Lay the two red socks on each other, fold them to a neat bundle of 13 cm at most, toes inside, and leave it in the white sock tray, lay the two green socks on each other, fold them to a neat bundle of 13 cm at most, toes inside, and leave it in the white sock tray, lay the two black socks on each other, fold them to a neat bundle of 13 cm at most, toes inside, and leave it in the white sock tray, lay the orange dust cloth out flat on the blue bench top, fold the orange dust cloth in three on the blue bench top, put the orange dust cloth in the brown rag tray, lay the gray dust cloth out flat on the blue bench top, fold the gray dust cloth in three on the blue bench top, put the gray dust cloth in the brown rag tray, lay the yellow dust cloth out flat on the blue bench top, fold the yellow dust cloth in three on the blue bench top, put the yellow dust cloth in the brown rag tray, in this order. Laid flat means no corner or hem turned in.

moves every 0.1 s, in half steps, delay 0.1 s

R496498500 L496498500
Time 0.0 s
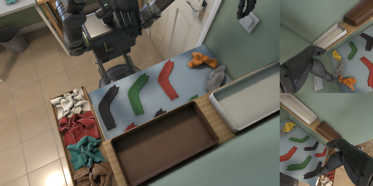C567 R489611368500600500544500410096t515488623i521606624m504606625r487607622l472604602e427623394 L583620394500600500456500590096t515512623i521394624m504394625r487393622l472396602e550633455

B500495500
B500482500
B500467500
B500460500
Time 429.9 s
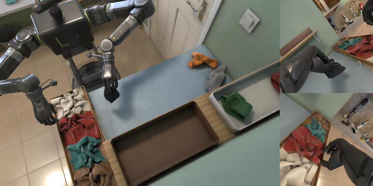C567 R380719315502600497532496405030t515524624i521569625m504569625r488570622l472572610e296696350 L453707350505584446493554584002t514463625i520446627m505446626r488453622l473451610e501665455

R488500515 L529406495494484499500e484456520
R488500515 L528408497496484500500
R488500515 L526414497496486500500
R491500513 L524422499496488500500
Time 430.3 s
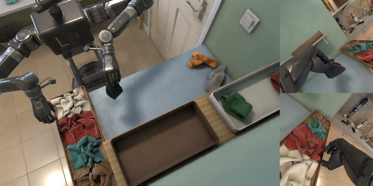C567 R378720318502600497532496405030t515524624i521569625m504569625r488570622l472572610e293696351 L459689349511582444484557581002t514463625i520446627m505446626r488453622l473451610e498657459

R493500511 L520438498496492498500
R495500510 L514454500496494498500e489482507
R495498506 L508476501
L502488502498498500500
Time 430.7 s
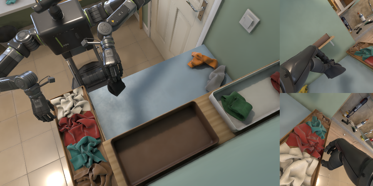C567 R376720320502600497532496405030t515524624i521569625m504569625r488570622l472572610e292697351 L463678348515581443480559579002t514463625i520446627m505446626r488453622l473451610e496654461

R500496502 L500496502
hold
hold
hold
hold
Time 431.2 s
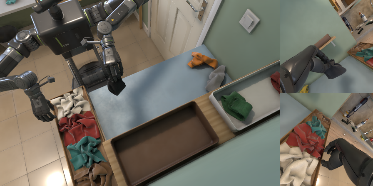C567 R376720320502600497532496405030t515524624i521569625m504569625r488570622l472572610e292696351 L463677348515581443480559578002t514463625i520446627m505446626r488453622l473451610e496654461

R502498502
hold
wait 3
R500492504 L500494504e504504498
R500482504e502492502 L500482504e513514491
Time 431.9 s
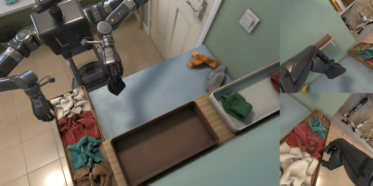C567 R377720320502600497532496405030t515524624i521569625m504569625r488570622l472572610e292696351 L463677348515581443480559578002t514463625i520446627m505446626r488453622l473451610e496654461

R500470504498500500500e504482504 L497470506e515514488
R498460504e501470508 L499458506e513506487
R498450504e503460510 L500450504498500500500e511498487
R498440504e503450510 L500440504e507490487
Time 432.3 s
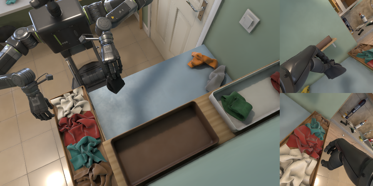C567 R376712320502600496532496405030t515524624i521569625m504569625r488570622l472572610e293691353 L463669349515580442480559578002t514463625i520446627m505446626r488453622l473451610e499655458

R500442502e503448510 L500442502e503484488
R500446502e503450510 L500446502e501480490
R500448500e503450508 L500448500e499476492
R500452500e501452508 L500454502e499474494
